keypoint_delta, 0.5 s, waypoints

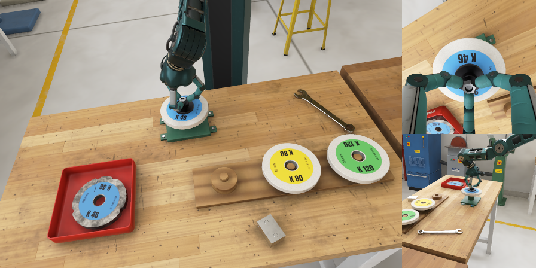R -106 588 607, 0 100 0, 68 0 -73, 24, tips 0 -20 135, 18 10 136, -18 10 136. Base. Camera 697, -7 77 63, 100 9 0

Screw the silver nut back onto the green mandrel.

R500500499483501469520500533t500499501i500500500m500500500 B500500500
